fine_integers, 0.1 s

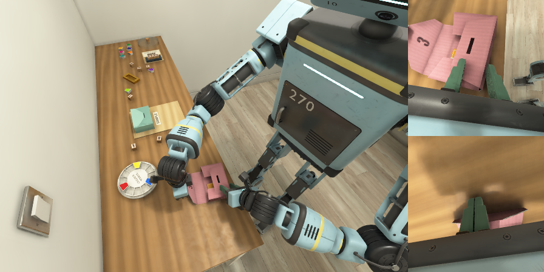R 521 -123 823, -11 4 -99, -34 -94 0, 0. L 373 -36 850, 2 -74 -67, -92 24 -30, 36. Base. Camera 621 171 1573, -34 -51 -79, -83 55 0
52084,-12317,82343,-30701,5370,1725,0,37294,-3593,84960,14140,-20997,9527,3591,0,0,0

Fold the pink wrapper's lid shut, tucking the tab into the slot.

50642,-11717,81634,-30560,5347,2578,500,37266,-3600,84682,14164,-21004,9455,3566,8,23,7
